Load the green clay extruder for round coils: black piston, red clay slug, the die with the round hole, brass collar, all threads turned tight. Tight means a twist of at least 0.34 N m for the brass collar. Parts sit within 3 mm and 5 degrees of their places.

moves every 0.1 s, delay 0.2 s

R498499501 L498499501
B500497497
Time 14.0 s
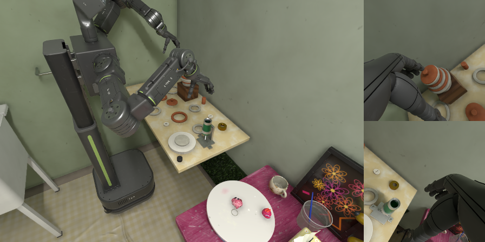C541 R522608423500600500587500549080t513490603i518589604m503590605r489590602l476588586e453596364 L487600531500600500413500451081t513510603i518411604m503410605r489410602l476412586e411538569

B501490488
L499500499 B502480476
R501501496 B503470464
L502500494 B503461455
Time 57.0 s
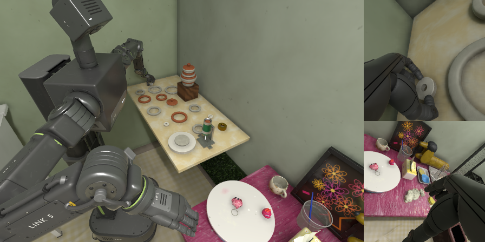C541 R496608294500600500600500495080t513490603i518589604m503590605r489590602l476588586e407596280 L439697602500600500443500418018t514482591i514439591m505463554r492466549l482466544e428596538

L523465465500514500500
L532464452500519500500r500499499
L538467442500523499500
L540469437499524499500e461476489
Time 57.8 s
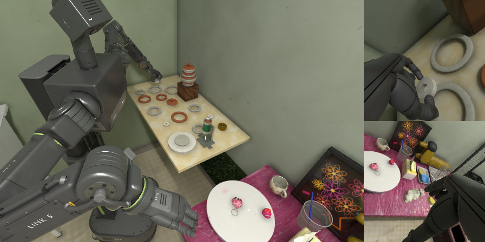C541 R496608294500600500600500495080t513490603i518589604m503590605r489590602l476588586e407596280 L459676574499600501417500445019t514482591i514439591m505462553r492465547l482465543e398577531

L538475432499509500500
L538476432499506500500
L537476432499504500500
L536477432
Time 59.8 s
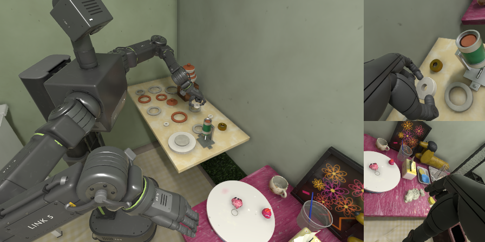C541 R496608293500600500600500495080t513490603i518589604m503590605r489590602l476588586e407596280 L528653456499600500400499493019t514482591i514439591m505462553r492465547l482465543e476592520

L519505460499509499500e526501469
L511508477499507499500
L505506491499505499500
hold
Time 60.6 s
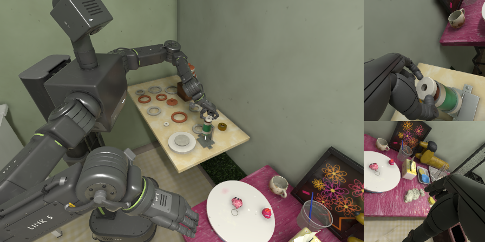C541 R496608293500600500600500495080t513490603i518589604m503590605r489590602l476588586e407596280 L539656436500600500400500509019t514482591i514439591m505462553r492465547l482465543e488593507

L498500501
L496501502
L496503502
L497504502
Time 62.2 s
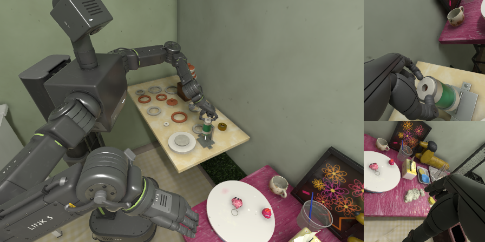C541 R496608293500600500600500495080t513490603i518589604m503590605r489590602l476588586e407596280 L538658437500600500400500509019t514482591i514439591m505462553r492465547l482465543e488594508

Lt499495498i500505499
Lt500498500i500502500
Lt500501500i500499500
Lt500502500
Lt500503500i500497500
Lt500503500i500497500
Lt499506500i499494500m500500501r500500501l500500501
Lt499506500m500501505r500502503l501502502
Lm500502506r500501505l500502504
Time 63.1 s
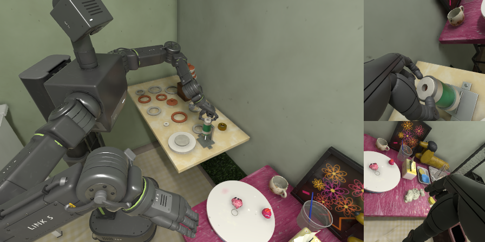C541 R496608293500600500600500495080t513490603i518589604m503590605r489590602l476588586e407596280 L538659437500600500400500509024t514485591i514435591m505462553r492465547l482465543e487594508

Lm500501506r500501503l500501503
Lm500500505r500500502l500500502
Lr500500502l500500501
L499498501m500500503l500500501
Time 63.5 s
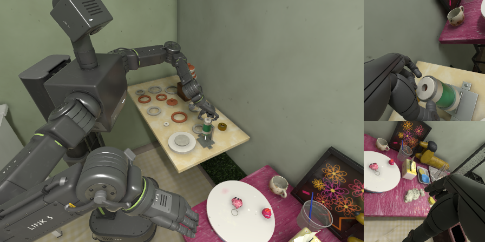C541 R496608293500600500600500495080t513490603i518589604m503590605r489590602l476588586e407596280 L538658437500600500400500509029t513490591i513431591m505464559r492466551l482467546e487594508

L498491501l500500501
L498483501m500500501r500500502l500500501
L499478501r500500503l501500503
L500478501
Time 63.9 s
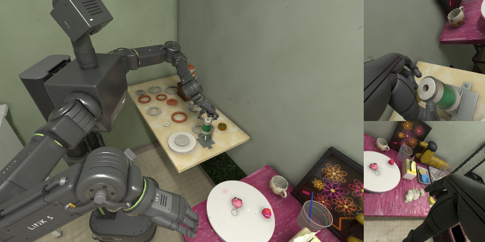C541 R496608293500600500600500495080t513490603i518589604m503590605r489590602l476588586e407596280 L538656437500600500400500509030t513490591i513431591m505464562r492466553l482467548e487593508

L499485501
L499492501
hold
hold
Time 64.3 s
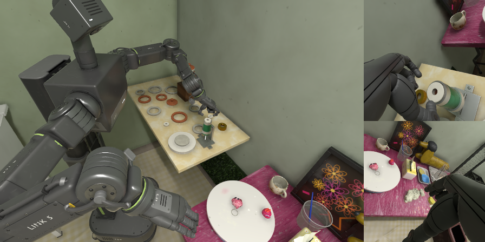C541 R496608293500600500600500495080t513490603i518589604m503590605r489590602l476588586e407596280 L538651437500600500400500509030t513490591i513431591m505464563r492466556l483467550e487591509

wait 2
Lt500501503i500498505m500500504
Lt501507509i501491511m499498517r500503509l500501503
Lt501513512i502484512m498481535r498491534l500500521
Lt499518509i503485508m498454538r496464545l497481538
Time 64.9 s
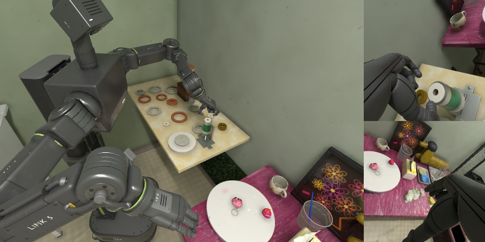C541 R496608293500600500600500495080t513490603i518589604m503590605r489590602l476588586e407596280 L538650437500600500400500509033t513492594i513428597m505464568r492467557l483467551e487591509

Lt500514504i504489502m499454525r496442535l494451534
Lt500507501m500464509r499457516l493446516
Lt500503500i502498500m500483500r501473501l497465500
Lm500492500r501490499l499484494
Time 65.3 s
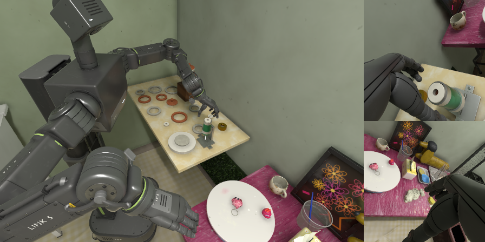C541 R496608293500600500600500495080t513490603i518589604m503590605r489590602l476588586e407596280 L538650437500600500400500509079t513509603i516412604m503422605r488427604l478439592e487591509

Lt499501500
hold
L499499503t500498501i500506502m500502500r500502499l500502501
L501499510t500494501i500510501m500508499r500508499l501506503
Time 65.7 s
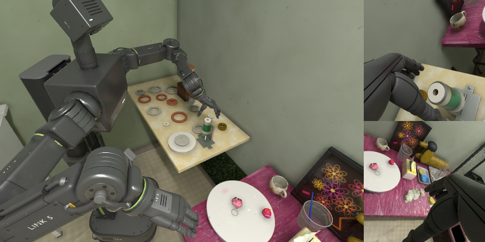C541 R496608293500600500600500495080t513490603i518589604m503590605r489590602l476588586e407596280 L538650437500600500400500509081t513511603i518411604m503410606r489410603l476412586e487591509

L505499520499500500500i500507501m500510500r500510500l501507504
L512503531t500495501i500503500m500505500r500505500l500501501e486499518
L520509539r500503500l500502501e485501518
L531522542t500493501i500502500m500501500e490506511
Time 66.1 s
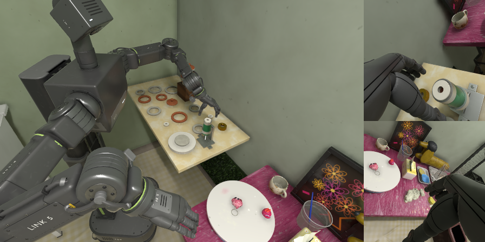C541 R496608293500600500600500495080t513490603i518589604m503590605r489590602l476588586e407596280 L539650442500600500400500509073t513505604i518419606m503419605r489419602l477418589e484591512

L540535540t500498500i500501500m500502500e497512503
L545546536i500499500m500501500
L546553532t500496500i500502500m500502500
L543556526t500501500i500499500m500501500
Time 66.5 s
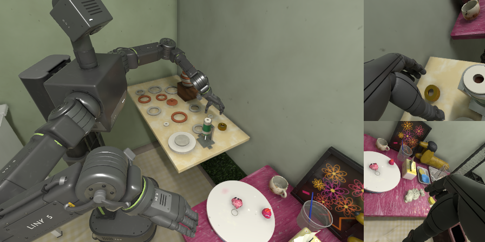C541 R496608293500600500600500495080t513490603i518589604m503590605r489590602l476588586e407596280 L552661457499600499400499509069t513501605i517420606m503420605r489420602l477420590e482594514

L538556522t500496500i500503500m500502500
L530547517t500501500i500500499m500500499
L522535513t500498500i500501500m500501500e511518479
L512519507500500498500t499502500m500499500e508509486
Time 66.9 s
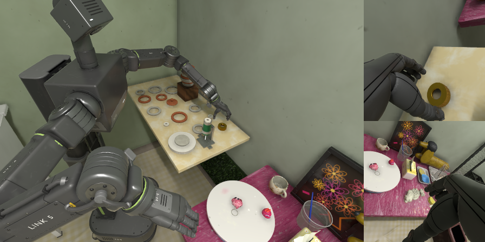C541 R496608293500600500600500495080t513490603i518589604m503590605r489590602l476588586e407596280 L564678465499600499400499509065t513499605i517421606m503421605r489420602l477420590e486601509

L505508503e505504492
hold
hold
hold
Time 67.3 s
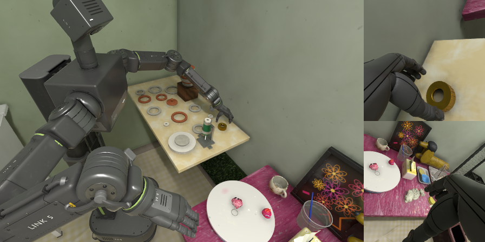C541 R496608293500600500600500495080t513490603i518589604m503590605r489590602l476588586e406596280 L569685467500600499400500509067t512501605i517421606m503421605r489420602l477420590e488605504

L499508500
L499516500
L498522500
L498523500
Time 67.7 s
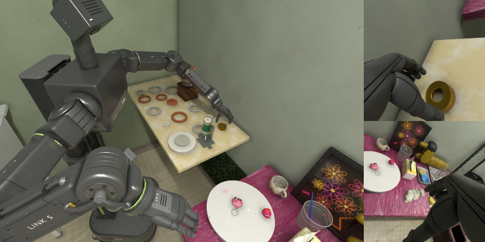C541 R496608293500600500600500495080t513490603i518589604m503590605r489590602l476588586e406596280 L569687467500600499400500509067t512501605i517421606m503421605r489420602l477420590e489607503

L498520501
L499514501
L499508500
hold
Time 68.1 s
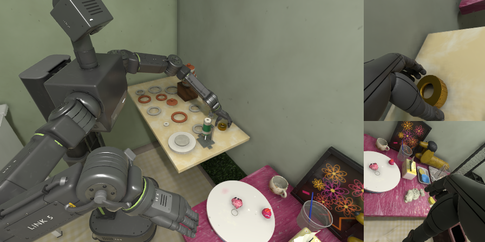C541 R496608293500600500600500495080t513490603i518589604m503590605r489590602l476588586e406596280 L569694467500600500400500509067t512501605i517421606m503421605r489420602l477420590e489611501

hold
hold
Li500501499m500503500r500503500l500503501
Lt500494499i500507499m500509500r500509500l500508502
Lt500491500i500511500m500512500r500512500l500512502
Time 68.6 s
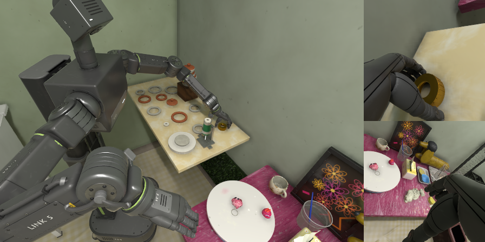C541 R496608293500600500600500495080t513490603i518589604m503590605r489590602l476588586e406596280 L569695467500600499400500509067t512501605i517421606m503421605r489420602l477421590e489612500

Lt500491499i500512500m500511500r500511500l500505500
Lt500491500i500506500m500502500r500505500
Lt500501500i501500500r500504500l499501499
Lt501486499i500506499m500503499r500503500l500504500
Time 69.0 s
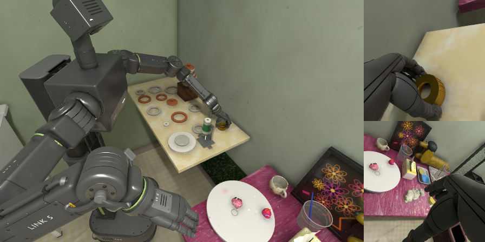C541 R496608293500600500600500495080t513490603i518589604m503590605r489590602l476588586e406596280 L569695467500600499400500509050t512494605i517431605m503431605r489432602l477431592e489612500

Lt502472495i500514498m500508498
L499498501t503462491i499520497m500511498l500502500
L499490501500502500500m500512498
L498479500500504500500t503463489i499523495m501515497r500504500l500503500
L492463496500507500500i499524495m501516497r500505499
